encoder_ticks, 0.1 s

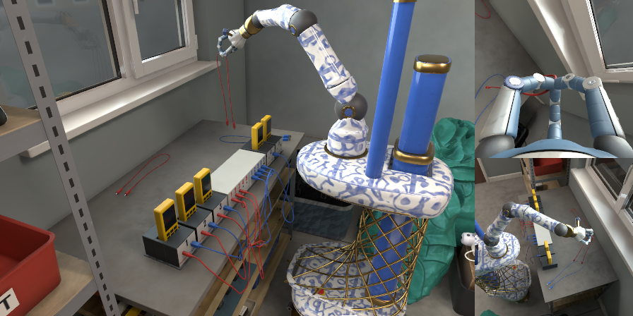R joints -2 31 -45 74 69 50 -5, 713 -211 1210, 80 4 -59, 34 -85 40, 0, tips 0 -6 133, 4 3 134, -6 6 133. Torso joints 529. Base. Camera -112 1193 1501, 42 -78 -47, -89 -46 -4
2024,2404,1535,2892,2833,2618,1994,0,0,-6,133,4,3,134,-6,6,133,529,0,0,2048

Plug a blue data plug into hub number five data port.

2003,2397,1523,2887,2820,2592,2035,10,0,10,119,-16,-9,113,13,-7,114,529,0,0,2048
